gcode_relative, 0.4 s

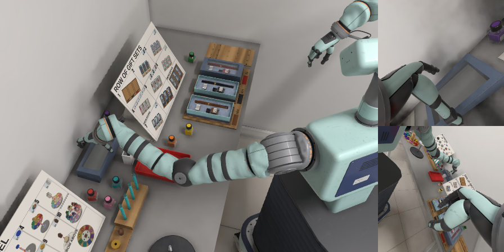R 358 -77 328, 0 0 -100, 9 100 0, 23, tips 12 15 105, 13 64 106, 5 36 62. L 459 734 76, 0 0 -100, -57 -82 0, 81, tips 13 20 98, 17 -96 101, 3 -99 99. Base. Camera -332 653 1142, 57 -21 -79, -35 -94 0

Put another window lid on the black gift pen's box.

T2 G91 G1 X0.3 Y-0.2 Z-2.7
